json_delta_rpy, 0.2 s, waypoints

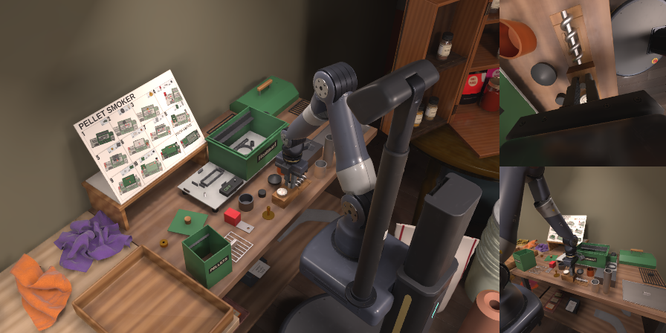R 409 -78 60, 1 0 -100, -99 -12 -1, 13. Base. Camera -396 919 1278, 53 -52 -66, -71 -71 -1

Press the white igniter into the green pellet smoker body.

{"arm": {"position": {"x": 1.7, "y": -0.3, "z": 22.0}, "rotation": {"roll": 0.0, "pitch": -0.1, "yaw": 0.0}, "grip": 0.00}, "base": {"forward": -0.1, "left": 0.0, "turn_left": 0.0}}
